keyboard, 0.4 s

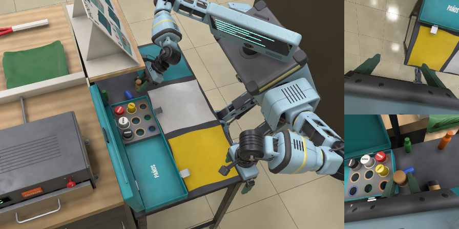R -97 1192 950, -66 70 -26, -37 0 93, 30. L 266 1050 467, 0 100 0, -35 0 94, 110. Base. Camera 1278, 4 83 56, 100 -5 0

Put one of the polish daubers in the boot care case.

R> d21 r3 s57 x8
